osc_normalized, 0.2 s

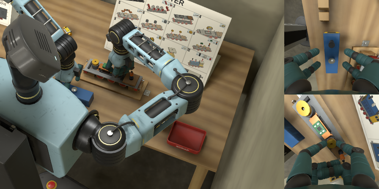R 439 -44 92, 0 0 -100, 90 -43 0, 19, tips 18 -18 132, 19 18 133, -19 -19 81, -19 12 105. L 304 89 62, 0 0 -100, 98 18 0, 54, tips 19 35 118, 19 -35 118, -19 -35 118, -19 35 118. Base. Camera -388 -540 1459, 48 24 -84, 52 -85 6

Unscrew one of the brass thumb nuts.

[0.047, 0.000, 0.000, 0.000, 0.000, 0.670, 0.92, 0.000, 0.000, 0.000, 0.000, 0.000, 0.000, 0.000, 0.000, 0.000, 0.000, 0.000, 0.000, 0.000, 0.000, 0.000, 0.000, 0.000, 0.000, 0.03, 0.000, 0.000, 0.000, 0.000, 0.000, 0.000, 0.000, 0.000, 0.000, 0.000, 0.000, 0.000, 0.000, 0.000, 0.000]
